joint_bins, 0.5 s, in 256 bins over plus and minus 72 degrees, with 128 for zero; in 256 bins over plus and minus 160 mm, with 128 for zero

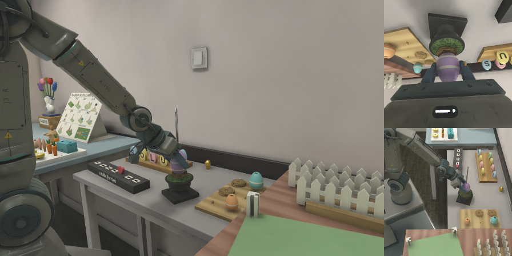R joints 42 -3 8 139 8 3 -8, 420 -243 116, 54 -37 -76, 56 83 0, 55. Torso joints 301. Base. Camera -323 -451 381, 96 20 -19, 20 -98 -4

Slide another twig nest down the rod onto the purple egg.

126 123 126 130 129 131 127 171 128 128 128 128
